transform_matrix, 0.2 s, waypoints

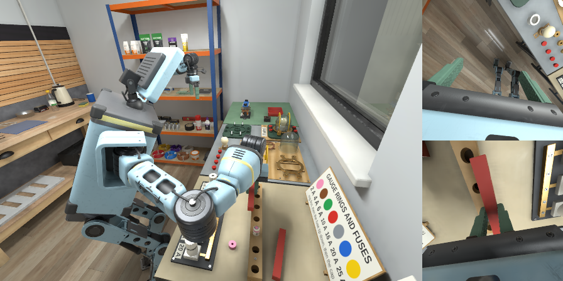R 481 -392 923, 3 2 -100, -82 57 -1, 20. L 479 282 1157, 0 0 -100, 0 -100 0, 110. Base. Camera 147 -876 1461, 30 83 -47, 93 -37 -6
right matrix: -0.567 -0.823 0.026 0.481 -0.823 0.568 0.020 -0.392 -0.031 -0.010 -0.999 0.923; gripper: 0.020
left matrix: 1.000 0.002 -0.001 0.479 0.002 -1.000 -0.001 0.282 -0.001 0.001 -1.000 1.157; gripper: 0.110
base: 0.000 0.000 0.000

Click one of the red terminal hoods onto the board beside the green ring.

right matrix: -0.561 -0.828 0.001 0.401 -0.828 0.561 0.000 -0.336 0.000 -0.001 -1.000 0.933; gripper: 0.000
left matrix: 1.000 0.002 0.000 0.479 0.002 -1.000 -0.001 0.282 0.000 0.001 -1.000 1.157
base: 0.001 0.000 0.000
